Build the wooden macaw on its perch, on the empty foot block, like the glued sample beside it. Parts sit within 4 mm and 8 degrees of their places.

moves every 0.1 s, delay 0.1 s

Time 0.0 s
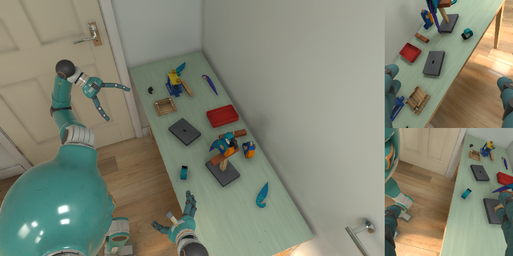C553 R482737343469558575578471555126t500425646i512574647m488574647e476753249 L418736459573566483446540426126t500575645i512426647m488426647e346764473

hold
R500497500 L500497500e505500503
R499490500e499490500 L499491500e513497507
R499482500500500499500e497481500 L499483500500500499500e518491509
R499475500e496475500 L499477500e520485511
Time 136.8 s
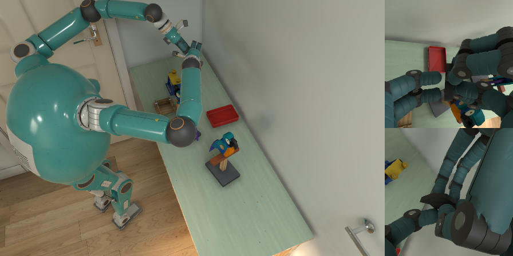C553 R498713511501546589534417543019t500480630i512517631m488516631e491685384 L497714507561577482520463409017t500518629i512483631m488484631e390681543

L499500500502497492500
L498500500503496490500
L498500499503495488500
L498499498503495487500
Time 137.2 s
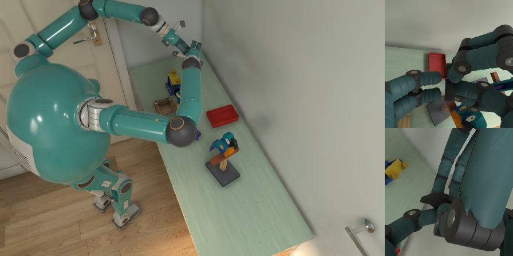C553 R498713511501546589534417543019t500480630i512517631m488516631e491685384 L496714507569571487520464409017t500518629i512483631m488484631e387680546

L498499498503496487500
L499500499503496488500
L499501499502497491500
L500500499501498495500
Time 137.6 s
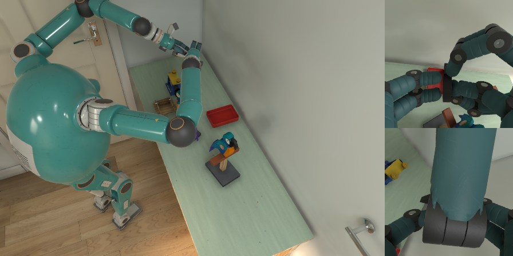C553 R498713511501546589534417543019t500480630i512517631m488516631e491685384 L496714506582557495519464409017t500518629i512483631m488484631e384679550

L500500500
hold
hold
L500501500
L499502500499500500500
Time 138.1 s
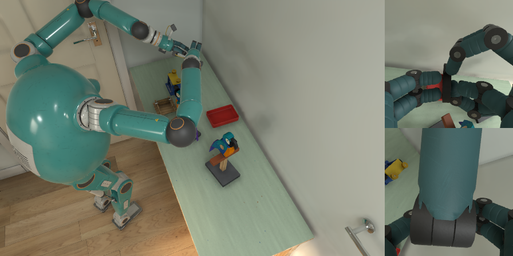C553 R498713511501546589534417543019t500480630i512517631m488516631e491685384 L496714506585553497519464409017t500518629i512483631m488484631e383680550

L499502500499500501500
L500501501
L500501500
hold
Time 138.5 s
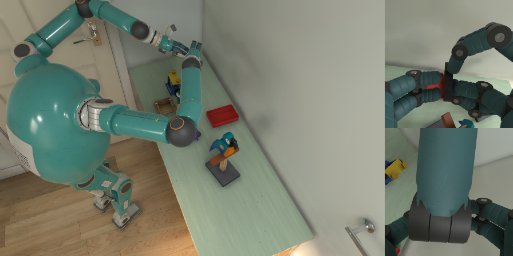C553 R498713511501546589534417543019t500480630i512517631m488516631e491685384 L495714506584554496520463409017t500518629i512483631m488484631e383680551

hold
Lt500495500i500505499m500504500
Lt500494500m500505500
Li500505500m500505500
